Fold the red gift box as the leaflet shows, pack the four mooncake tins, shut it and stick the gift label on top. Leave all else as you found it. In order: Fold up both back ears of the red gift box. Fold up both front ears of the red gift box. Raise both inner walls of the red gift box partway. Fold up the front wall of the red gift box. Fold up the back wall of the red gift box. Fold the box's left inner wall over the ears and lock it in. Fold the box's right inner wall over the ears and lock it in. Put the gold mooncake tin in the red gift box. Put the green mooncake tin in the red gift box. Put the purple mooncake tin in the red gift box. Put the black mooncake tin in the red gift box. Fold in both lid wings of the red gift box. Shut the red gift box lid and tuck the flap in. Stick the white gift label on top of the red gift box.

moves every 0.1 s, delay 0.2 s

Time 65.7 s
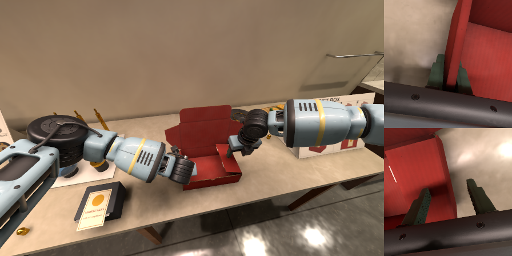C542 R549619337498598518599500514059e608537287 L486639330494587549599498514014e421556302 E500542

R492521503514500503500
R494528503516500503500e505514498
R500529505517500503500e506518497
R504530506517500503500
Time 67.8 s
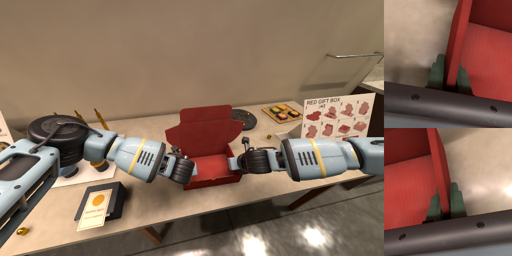C542 R549636338494584553599498514009e613551284 L487639330494587549599498514014e422556302 E500542

R506503504
R505506504
R506508504
R506510504
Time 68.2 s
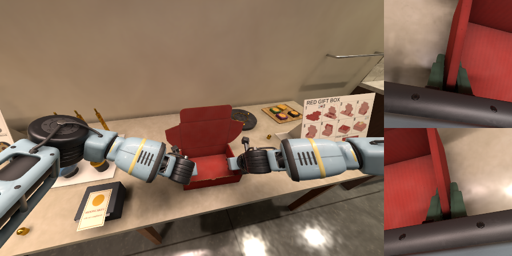C542 R549637338493585553599499514009e613551284 L487639330494587550599498514014e422556302 E500542

R506515504
R505520504e499508500
R505524503e498509501
R505525503
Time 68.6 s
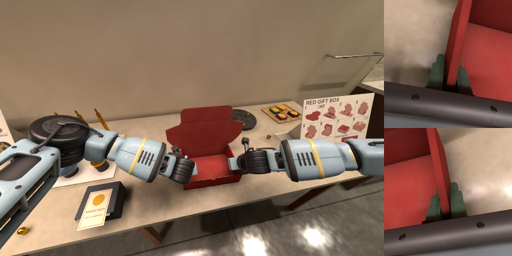C542 R549638339493584553599499514009e613552284 L487639331494587550599498514014e422557303 E500542

R505524503
hold
hold
R505521504501499501510
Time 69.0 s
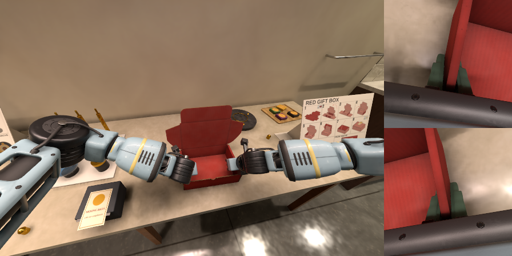C542 R549640339494585552599499514009e612552285 L487639331494587549599498514014e422557303 E500542

R505521504501499501504
hold
hold
hold
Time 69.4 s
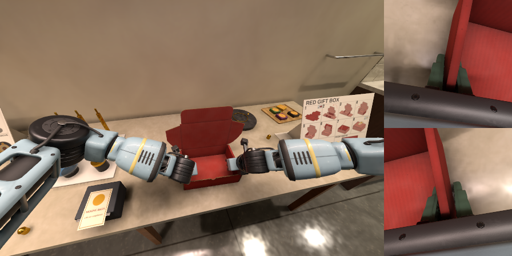C542 R549640339493586551599499514019e612552285 L487639331494587549599498514014e422557303 E500542

hold
R505519506504500501537 L496518501505500502537
R506519506504500500500 L496518501504500503500
R508518506505500495500 L493518500504500508500
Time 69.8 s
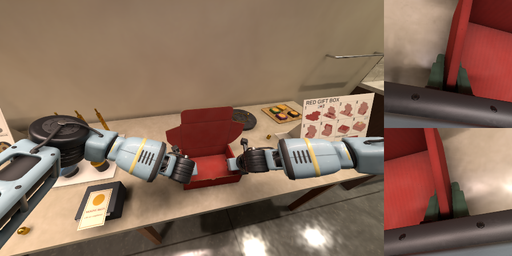C542 R549640338493587550599500514013e612552285 L487639331494587549599498514014e422557303 E500542

R511518507506499490500 L491517500503501513500
R512518507506499487500 L489517500503501516500e524505502
R513518507506500487500 L489516500503501516500e524505502
R510517507505500492500 Le517508501
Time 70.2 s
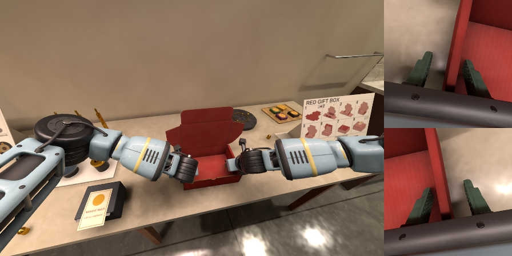C542 R550640338501586551598490515050e610551287 L486639330485587547599509514051e425556303 E500542

L492518500503499508500
hold
hold
R509518505503501497500
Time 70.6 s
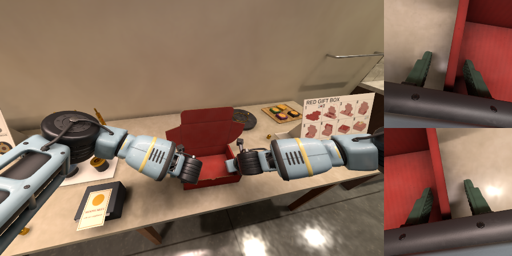C542 R551639339507585553597482515051e608551288 L485638330480585549598516513052e429554304 E500542

hold
hold
R506502503502501501519e505500496 L495500498503499501519
R505484501502501505500e514491490 L497481497503499497500
R502468499502500508500e520484485 L501464497505499494500
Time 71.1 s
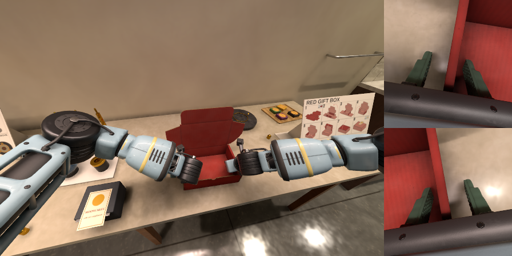C542 R551639339507584553597482515051e608551288 L485638330479585549598516513052e429554304 E500542

R496459494501499509500e519478485 L505454496504500492500
R495459491499500509500e515476486 L500454496502500492500
R495462489496502507500e513478487 L491457500500501493500
R494463480490505504500e505476492 L478460504497502496500
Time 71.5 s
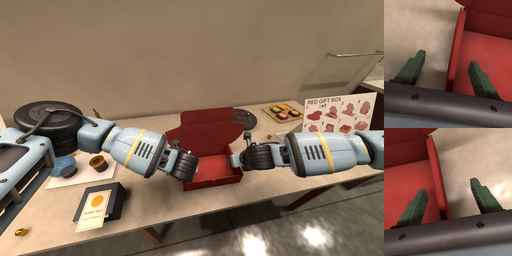C542 R551627337499585553599492515070e614544282 L485625328487585551599507514071e422546302 E500542

R494464469483508501500 L467462505495502498500
R493464463480509499500 L462462506494502499500
R493468463481509498500 L461462506494503500500
R495481476487506498500 L461463507494503500500
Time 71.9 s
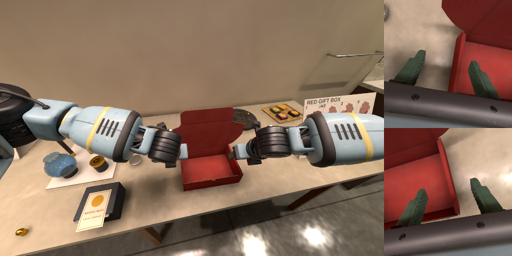C542 R549610329496591542600501508070e617534278 L476606329494587549599500512071e406535298 E500542

R498495491 L461463507494503500500e463483473
L461463507494503500500e468484473
L462462507494502500500
L462462507494502500500
